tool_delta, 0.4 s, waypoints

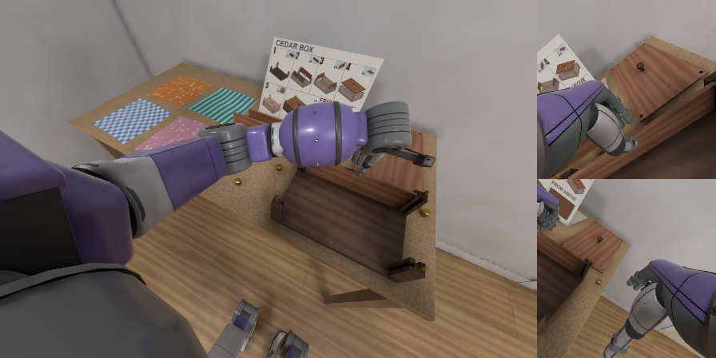R 442 271 44, 0 100 0, 48 0 88, 96, tips 15 -12 123, 21 106 124, 4 106 125, -13 107 122. L 265 391 323, 1 100 -1, -52 -1 -86, 23, tips 15 -28 124, 20 -66 125, 4 -66 125, -13 -66 121. Base. Head 29 54. Camera 517, 0 81 58, 100 0 0

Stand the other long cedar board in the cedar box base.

L450481458501498495499t500500500i500500500m500500500r500501500
